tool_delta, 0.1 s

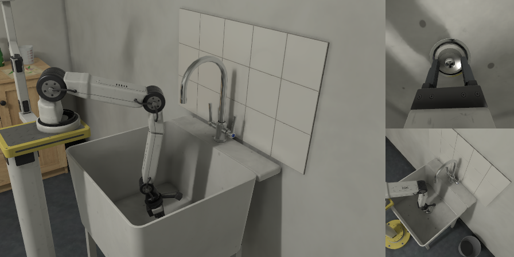R -86 979 1175, 34 94 6, 19 0 -98, 42. Camera 1004, 1 43 90, 100 -3 0

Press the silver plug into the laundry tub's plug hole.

R502500474500500500507
